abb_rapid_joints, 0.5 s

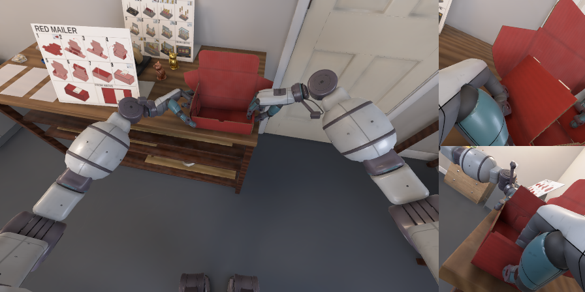R joints 60 40 -30 99 95 -68 -56, 693 -122 824, 7 37 -93, 13 92 37, 0, tips 22 46 152, 24 72 154, 9 57 79. L joints 49 37 -24 97 96 -45 12, 728 107 824, -14 -89 -43, -98 20 -9, 87, tips 24 17 150, 31 -44 85, 11 -137 153. Torso joints 406. Base. Camera 214 3 1344, 54 2 -84, 3 -100 0
T_ROB_R: MoveAbsJ [59.7,39.7,-29.9,98.8,95.5,-67.7,-56.0], vmax, fine, tool0;
T_ROB_R: g_MoveTo 0.0;
T_ROB_R: Set_thumb [22.1,46.4,152.0];
T_ROB_R: Set_index [24.1,72.4,154.3];
T_ROB_R: Set_middle [8.9,56.7,79.0];
T_ROB_L: MoveAbsJ [48.5,36.9,-23.8,96.6,96.2,-44.6,11.9], vmax, fine, tool0;
T_ROB_L: g_MoveTo 87.4;
T_ROB_L: Set_thumb [24.4,17.4,150.0];
T_ROB_L: Set_index [31.0,-43.9,85.0];
T_ROB_L: Set_middle [10.7,-136.8,153.4];
Set_torso [406.1];
Set_base [0.0,0.0,0.0];

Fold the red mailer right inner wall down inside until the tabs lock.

T_ROB_R: MoveAbsJ [60.1,39.7,-29.8,98.9,95.7,-68.2,-55.0], vmax, fine, tool0;
T_ROB_R: Set_thumb [22.2,52.0,150.5];
T_ROB_R: Set_index [25.2,65.4,152.0];
T_ROB_R: Set_middle [8.9,55.5,78.9];
T_ROB_L: MoveAbsJ [48.5,36.8,-23.8,96.5,96.2,-44.6,11.7], vmax, fine, tool0;
T_ROB_L: g_MoveTo 89.8;
T_ROB_L: Set_thumb [23.7,17.0,150.4];
T_ROB_L: Set_index [28.7,-51.5,86.5];
T_ROB_L: Set_middle [10.8,-136.7,153.4];
Set_base [-0.1,0.0,0.0];
